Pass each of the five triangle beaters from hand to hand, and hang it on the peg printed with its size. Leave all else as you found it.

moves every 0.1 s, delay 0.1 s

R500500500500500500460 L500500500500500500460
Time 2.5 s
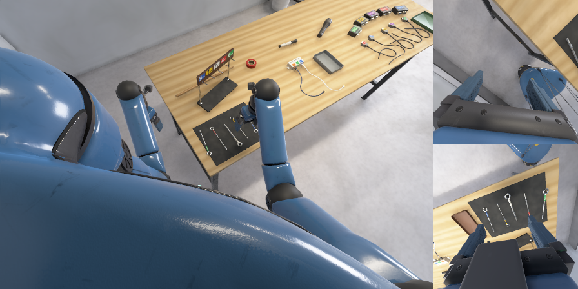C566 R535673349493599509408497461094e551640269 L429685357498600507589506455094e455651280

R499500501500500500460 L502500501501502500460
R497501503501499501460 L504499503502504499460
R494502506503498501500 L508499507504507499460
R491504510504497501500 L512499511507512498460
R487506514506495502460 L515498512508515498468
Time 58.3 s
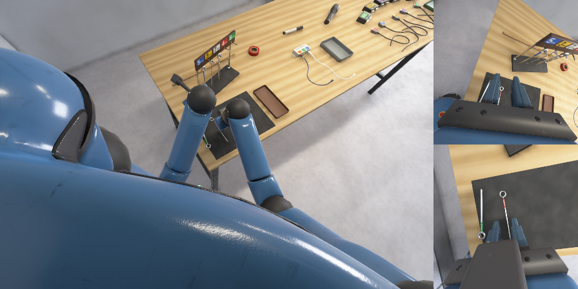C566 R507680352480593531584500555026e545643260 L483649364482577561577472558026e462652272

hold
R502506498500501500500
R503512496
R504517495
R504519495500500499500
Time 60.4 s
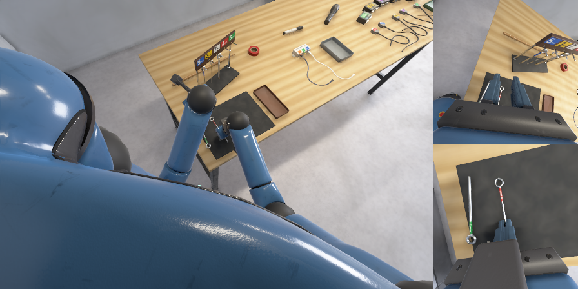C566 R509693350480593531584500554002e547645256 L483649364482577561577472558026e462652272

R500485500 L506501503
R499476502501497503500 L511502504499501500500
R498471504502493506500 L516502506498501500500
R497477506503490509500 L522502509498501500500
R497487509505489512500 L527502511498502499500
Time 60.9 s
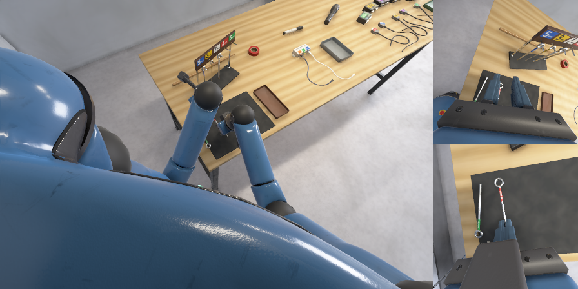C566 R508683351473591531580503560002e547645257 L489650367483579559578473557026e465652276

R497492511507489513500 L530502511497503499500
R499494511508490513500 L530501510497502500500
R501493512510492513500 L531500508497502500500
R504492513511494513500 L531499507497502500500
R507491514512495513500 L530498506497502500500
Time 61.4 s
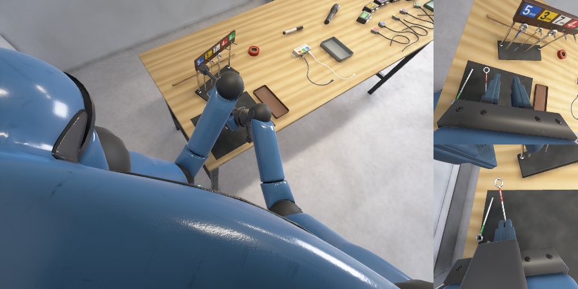C566 R508678357446576536565511575002e552645257 L505651372486582556580476555026e473649286

R510489515513497513500 L528498504497502500500
R514488515514499512500 L525497503498502500500
R517487516514501511500 L520497503498502499500
R520486517514503510500 L515498501
R523484516515504510500 L511498500499501500500
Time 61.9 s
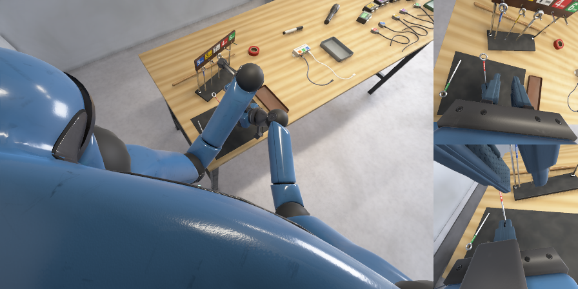C566 R515672366430550550561506579002e557646256 L519650374488584552582479554026e482646293

R524485514513505508500 L506499500
R522486512511506506500 L503499501
R516490508508504504500
R510494505505502503500
R505497502
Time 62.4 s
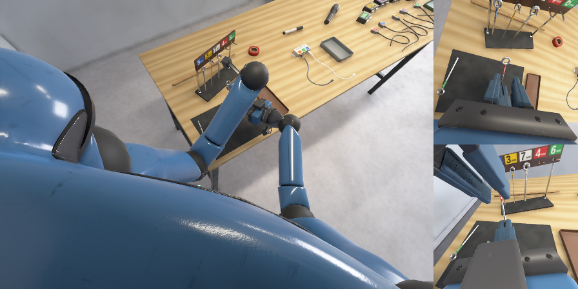C566 R526665372430530564567498574002e560647255 L521650375488585552582479553026e484645295

hold
L500500499
hold
hold
hold
L499505503
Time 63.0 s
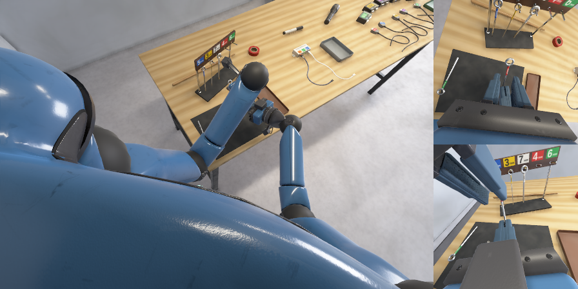C566 R527665373430529565567498574002e561647255 L521650375488585552582479553026e484645295

L499511507
L498515509500499500500
L498516510
L499512508
L500507505500500501500
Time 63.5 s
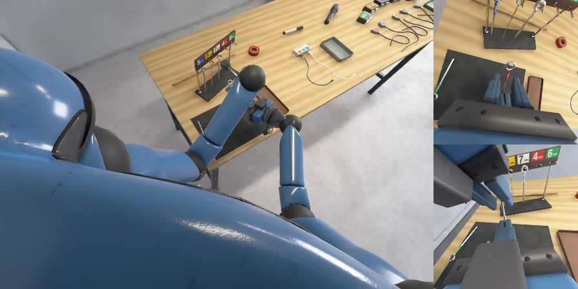C566 R527665373430529565567498574002e561647255 L520657379487585552581479554026e483645295

L500503502
L500501500500500500500
hold
hold
L500499500500500500474
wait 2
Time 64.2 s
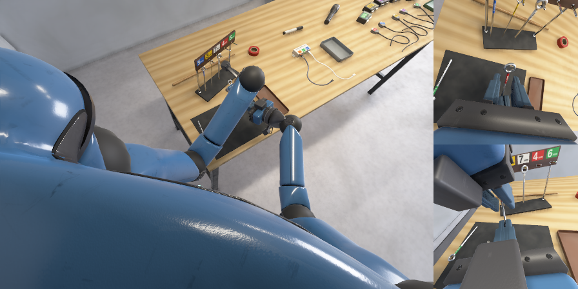C566 R527665373430529565567498574002e561647255 L521658380487585551582480554026e483645295

hold
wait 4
R500500500500500500524
hold
hold
hold
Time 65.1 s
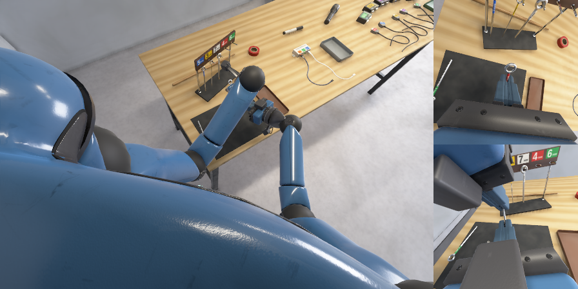C566 R527665373430529565567498574002e561647255 L520658380487585551582480554002e483645295

hold
hold
hold
hold
R502498498
R506497494 L499500501
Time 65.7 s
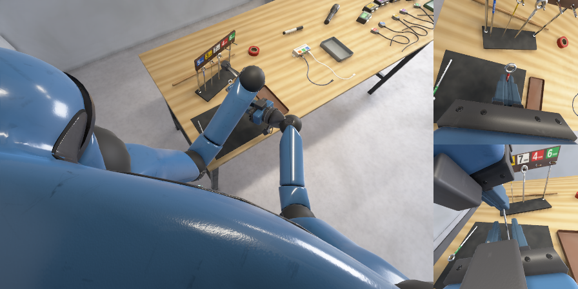C566 R527665373430529565567498574026e561647255 L521658380487585551582480554002e483645295

R511497485499501499500 L499501507501499502500
R515499474497501498500 L499503516504497504500
R512506467494501496500 L500505526506495507500
R505516463491502493500 L501505536509494510500
R500522463489504491500 L502504540511495512500
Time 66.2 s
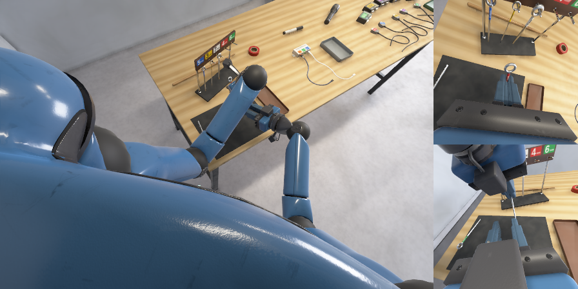C566 R533665362432535564568499573026e561650245 L520659387479581555580482557002e485643298

R499522465489505491500 L503503539511497513500
R501517471490505492500 L505500537512499514500
R502512476493504494500 L507497535512500514500
R503507484496503496500 L508496534511503514500
R502503492497501498500 L507495535511505514500
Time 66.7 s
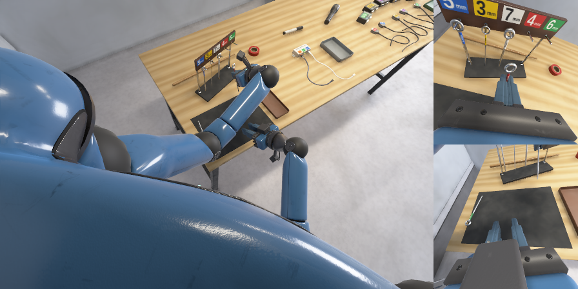C566 R533675345444556562574501567026e559652229 L522660408457560567580491559002e495635308

R501501497 L502496535509505512500
R500500499500500500500 L495497534507505509500
L491497527504504506500
L491498516
L493499507
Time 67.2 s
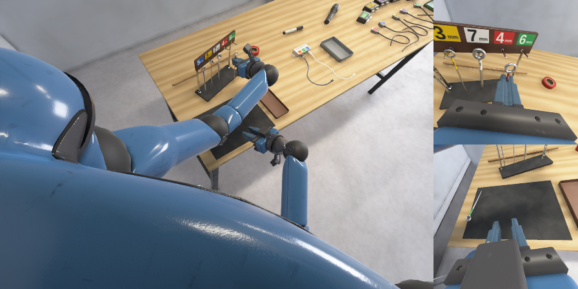C566 R534676342446558561575501566026e558652227 L521659426453541578586500552002e499626317

L496499503
hold
hold
hold
hold
hold
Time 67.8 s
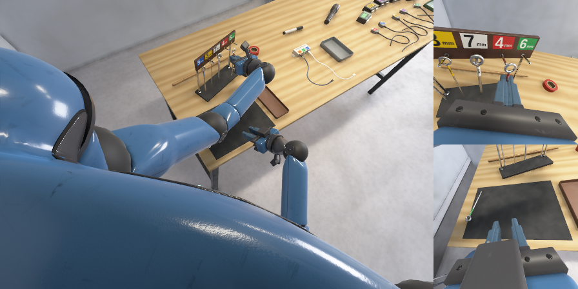C566 R534676342446558561575501566026e558652227 L520659428453541579586500551002e499626318

hold
L497502503
L493505506501500501500
L491505507
L492505507
L492503507500499500500
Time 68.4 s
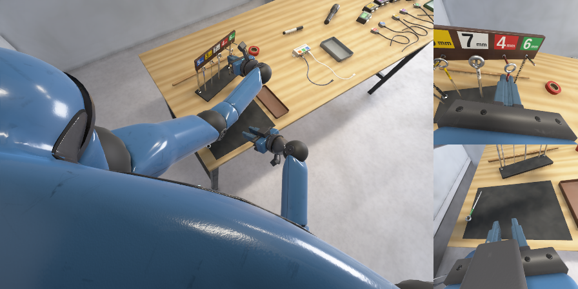C566 R534676342446558561575501566026e558652227 L517661430453540579586500551002e498625320

L491502507
L492501507
R500500500 L493501506
L495502504
L497503502
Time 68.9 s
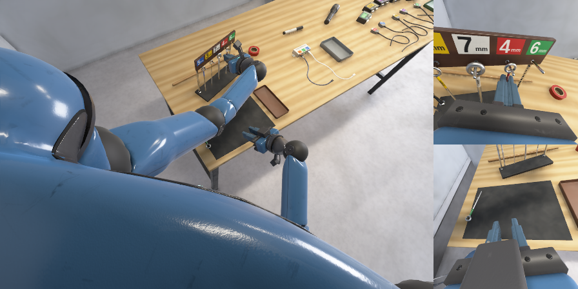C566 R534676342446558561575501566026e558652227 L512662434452540578585500552002e497624323

L499502501
hold
hold
hold
L500500500500500500524
hold
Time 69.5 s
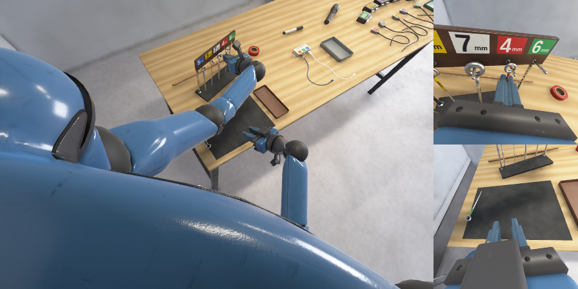C566 R534676343446558561575501566026e559652228 L512663435452540578585500552002e497623323

hold
hold
hold
hold
hold
hold
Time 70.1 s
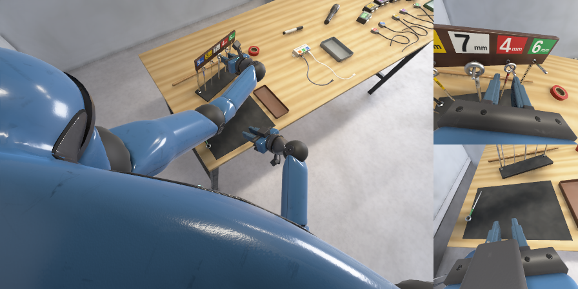C566 R534676343446558561575501566026e558652228 L512663435452540578585500552026e497623323

R499500500499500500500 L500500499
R498501501 L501500497
R497502502496500499500 L504500493
R496503503493500498500 L508499486
R497503502490500498500 L511500480501501500500
R501501500487501498500 L512503474501502500500
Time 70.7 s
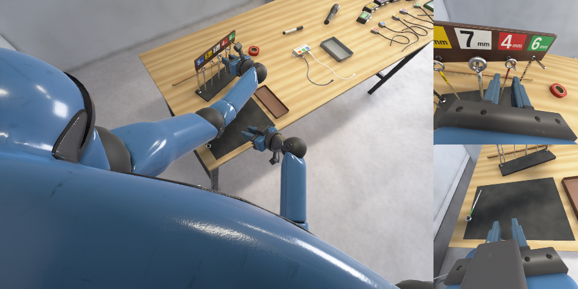C566 R533677343447562557575504566026e559652231 L514663431452540578585500552026e497625321

R506499498485501497500 L508509473504506500500
R509497497485502497500 L499517475507511501500
R510496496485503496500 L491520477509514501500
R511495495485504496500 L488517478509516501500
R511495495486505496500 L486513477509516501500
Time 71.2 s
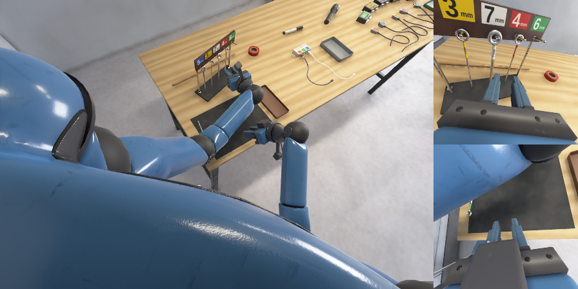C566 R536677342452578540578517560026e559650241 L516669418465532588592497538026e488640303

R511494496486505495500 L485509476508516502500
R509493497486506495500 L485505476508516503500
R506493499487507494500 L484502476508516504500
R499495504489507493500 L484500476507516505500
R489498510491508493500 L483498476506516506500
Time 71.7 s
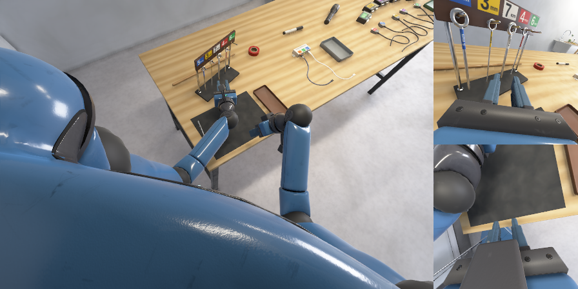C566 R541673341464590523586523546026e559648252 L508674405493517598600498508026e469651281

R478501515494507493500 L483496477505516507500
R468503518498505493500 L482495479505515508500
R463505519502503495500 L481494483505514509500
R461507517504501496500 L480495486505513511500
R460508514505500497500 L478495490506512512500
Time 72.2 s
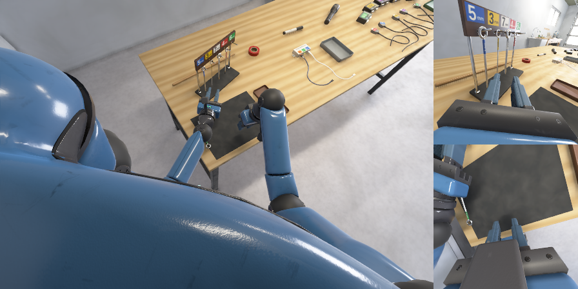C566 R528674349478596518593515534026e552643263 L498672392520509598597513479026e458652262

R459508513506499498500 L475496494505511513500
R459508511506499498500 L471496499505509514500
R458507509506498498500 L466498501505508514500
R457506506506498499500 L463498500506507514500
R458504504506498499500 L463500496506507515500
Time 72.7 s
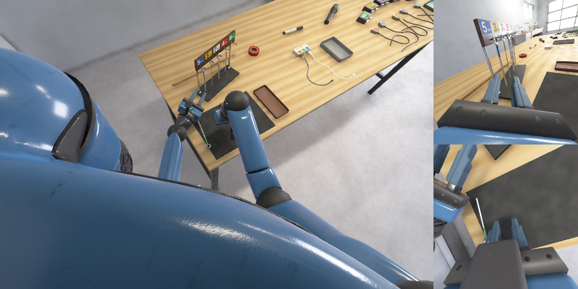C566 R505679355483595527593507537026e542640266 L483670390537507593585539463026e460652257

R462502502506499499500 L469501490504508514500
R468501501504500499500 L478502483503508511500
R477499500503500498500 L488503481502506508500
R486497500 L496502485500504505500
R494498500 L500501491500503502500
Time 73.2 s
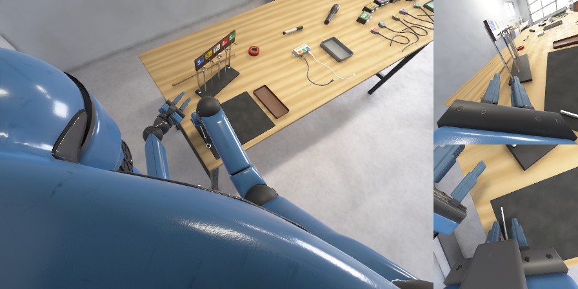C566 R487680356485592535592500538026e534637267 L469671383547510588567560457026e464652256

R498499500500501500500 L501500496
R499500500 L501500499
hold
hold
hold
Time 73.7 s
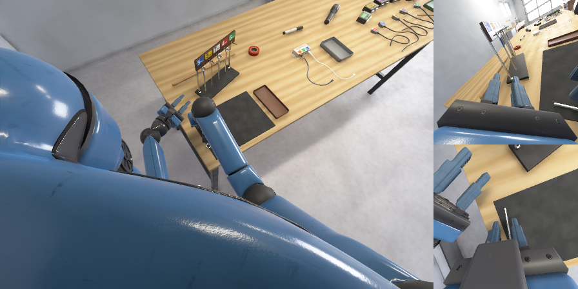C566 R484680356486592536593500537026e533637267 L469671380549511586565561455026e464651255

R500505500
R500512501
R501518501
R501521500
R500520500
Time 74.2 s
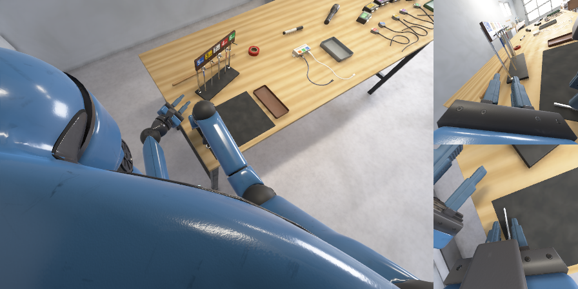C566 R485686357486592536593500537026e533637267 L469671380549511586565561455026e464651255

R500518500
R500513500
R500509499
R500504500
hold
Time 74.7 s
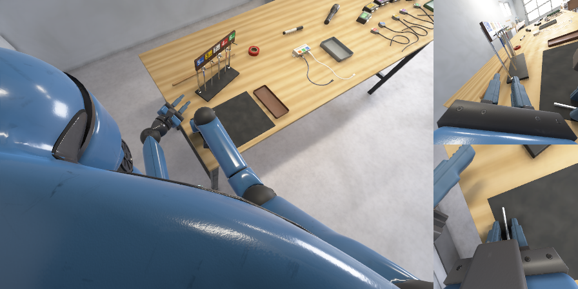C566 R485693357486592536593500537026e533637267 L469671380549511586565561455026e464651255

hold
R500501500500500500474 L500500500
hold
hold
hold
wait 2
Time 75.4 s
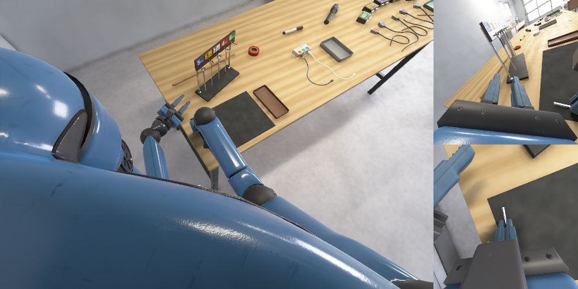C566 R485693357486592536593500537005e533637267 L469671380549511586565561455026e464651255

R500498500
R500492500
R502482501499501501500
R506471504498502503500
R512470508495505505500 L502499499
R518477513492508508500 L504498499500501501500
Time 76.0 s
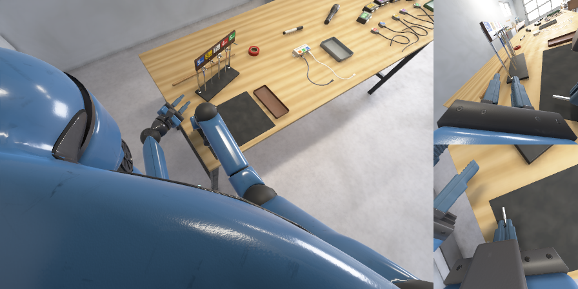C566 R486686358484592535593502536004e534637267 L469671380549511586565561455026e464651255

R522485516491509510500 L511493501502504501500
R524489515490510511500 L520486503504507502500
R524491513489510510500 L528478504506508502500
R524491512490510510500 L532471505508509503500
R525491510489510510500 L535469503509510503500
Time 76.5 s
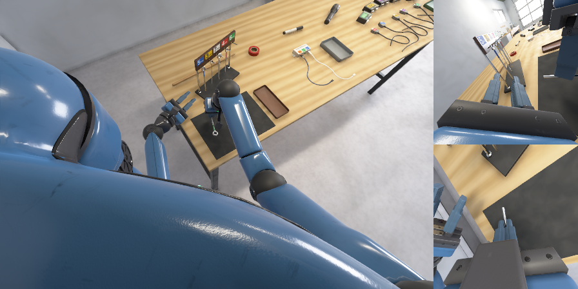C566 R497677365473594522596524517004e539632277 L477665381557508582560565453026e463652256

R525490509489510509500 L538471498509512502500
R525489508489510509500 L540476492508513502500
R525488506488509509500 L542482486506514502500
R526485505488508509500 L542487480504515502500
R527483504488509509500 L541493475503515502500
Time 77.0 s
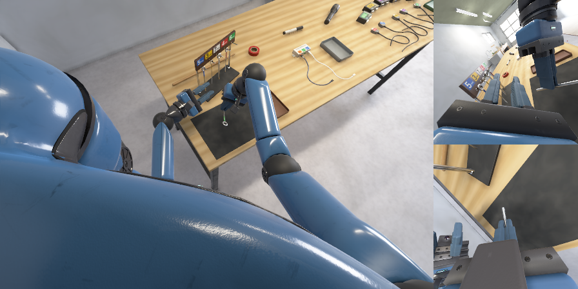C566 R511672370459591508590542492004e548626286 L498651379573500568545575451026e460652259

R528481502488509510500 L539496471502516501500
R528479502488508510500 L537498469502516501500
R527478502489507509500 L533498471502514502500
R526479501491506508500 L527497475502512502500
R521482500493504507500 L519497481501510501500
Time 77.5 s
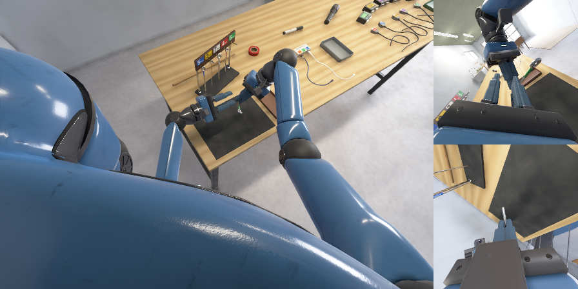C566 R526661372444582496579552468004e559618294 L520649364589500545528578445026e459652258

R513487500496503505500 L512497488501507500500
R507493500498502502500 L507497494
hold
hold
hold
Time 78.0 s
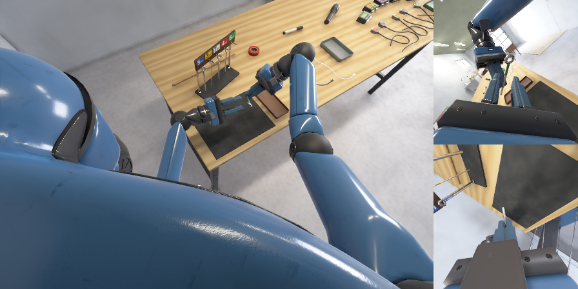C566 R533655372437578494573555460004e564615296 L526648358593500536522580443026e458652259

L506500502
L513500504
L517500506
L518500506
L515499505
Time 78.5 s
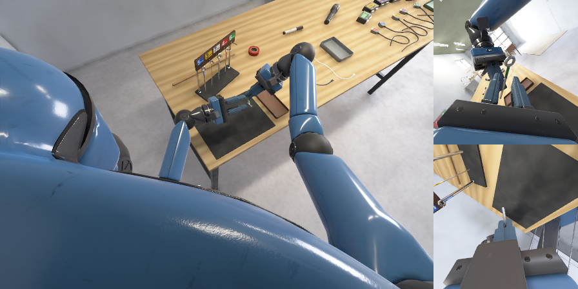C566 R533655372437578494573555460004e564615296 L531648360593500535522579443026e458652261

L509499503
L504499501
hold
hold
L499500500501500500474
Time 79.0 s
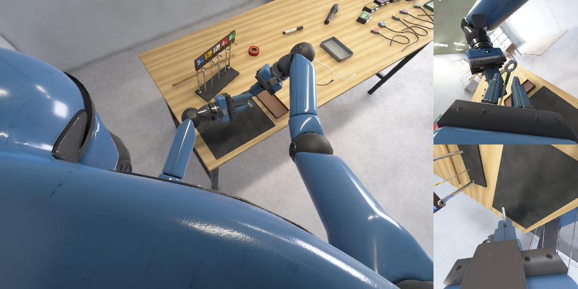C566 R533655372437578494573555460004e564615296 L536648362593500536522579443026e459652264

hold
L500500500
hold
hold
hold
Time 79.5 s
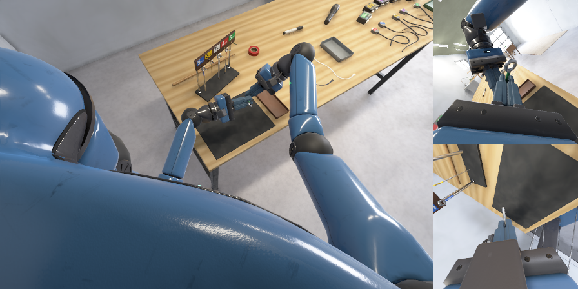C566 R533655372437578494573555460004e564615296 L535648362593500536522580444004e459652264

hold
hold
R500499499500500500540
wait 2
R500500500
R500500500
hold
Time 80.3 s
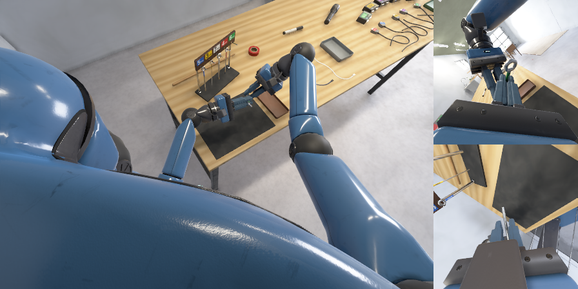C566 R533655372437578494573556460023e564616296 L535648362593500536522580444004e459652264

hold
hold
R502497500
R505493500
R514488501499501500500 L500499504499499499500
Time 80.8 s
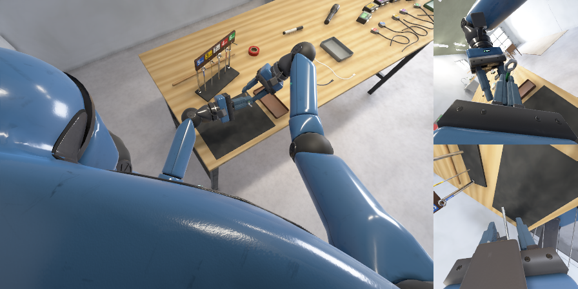C566 R534654372437578494573555460044e564615296 L535648362593500536522580444004e459652264

R525485502499503499500 L501498510498497498500
R535490502500506496500 L503498521497494496500
R542500502500510493500 L504497533495490494500
R542507501500511492500 L503497541493487492500
R535506500502508492500 L502498543492486492500
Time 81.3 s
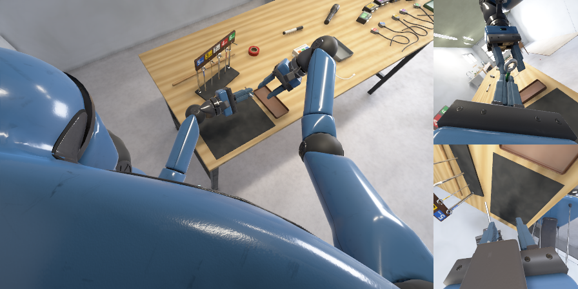C566 R551651373443582500571550451044e570615296 L536647374589495546534574442004e460652269

R526503500503506492500 L500500543492486492500
R517502499501504495500 L499500541492485491500
R509500499500502497500 L498501540492485492500
R504499500 L497502539492485492500
L497504537492485492500
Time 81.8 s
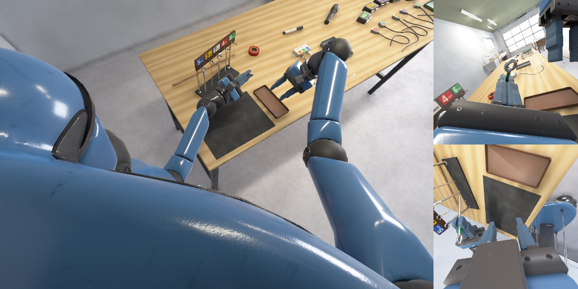C566 R562652373452587507572544446044e573618293 L536647397572491569560558445004e465651281

R500500500 L497505535492485492500
L497505533491485493500
L496506531491485493500
L496506529492485492500
L496507527492485492500
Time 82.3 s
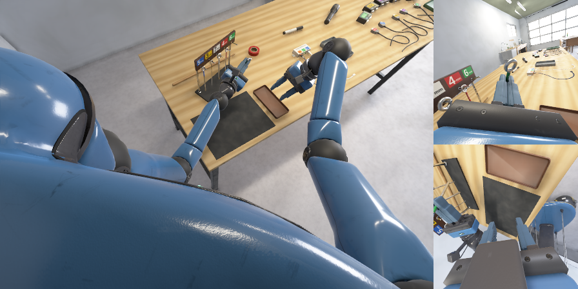C566 R562652373452587507572544446044e573618293 L534650415549494587581539457004e471649291

L497508524492486493500
L498509522491486493500
L498509520491485493500
L498508517491485493500
L499507514492485493500
